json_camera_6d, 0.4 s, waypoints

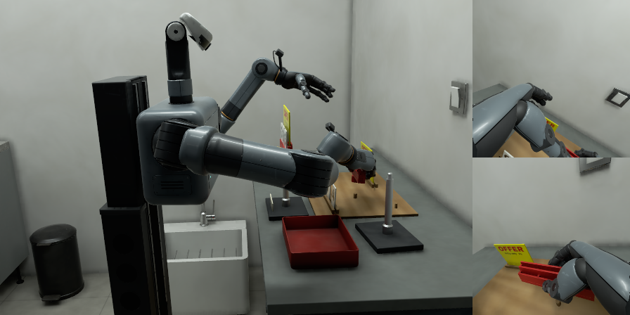R 389 36 1443, 4 45 89, 100 -4 -3, 15, tips 17 32 123, 25 64 124, 6 63 124, -14 62 121. L 285 -219 1540, 55 67 -49, -78 19 -60, 96, tips 17 13 122, 29 -106 124, 6 -107 125, -18 -107 121. Base. Camera 1384, -5 -97 -26
{"right": {"position": [0.389, 0.036, 1.443], "rotation": [-0.021, -0.893, 0.449, 0.999, -0.037, -0.027], "gripper": 0.015, "thumb": [0.017, 0.032, 0.123], "index": [0.025, 0.064, 0.124], "middle": [0.006, 0.063, 0.124], "ring": [-0.014, 0.062, 0.121]}, "left": {"position": [0.285, -0.219, 1.540], "rotation": [0.309, -0.714, -0.628, -0.776, 0.192, -0.601], "gripper": 0.096, "thumb": [0.017, 0.013, 0.122], "index": [0.029, -0.106, 0.124], "middle": [0.006, -0.107, 0.125], "ring": [-0.018, -0.107, 0.121]}, "base": [0.000, 0.000, 0.000]}

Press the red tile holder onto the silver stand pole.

{"right": {"position": [0.386, -0.012, 1.389], "rotation": [-0.018, -0.886, 0.463, 0.999, -0.035, -0.026], "gripper": 0.001, "thumb": [0.022, 0.071, 0.102], "index": [0.023, 0.040, 0.114], "middle": [0.006, 0.050, 0.119], "ring": [-0.013, 0.055, 0.119]}, "left": {"position": [0.285, -0.220, 1.540], "rotation": [0.309, -0.714, -0.628, -0.776, 0.192, -0.601], "gripper": 0.096, "thumb": [0.017, 0.013, 0.122], "index": [0.029, -0.106, 0.124], "middle": [0.006, -0.107, 0.125], "ring": [-0.018, -0.107, 0.121]}, "base": [0.000, 0.000, 0.000]}
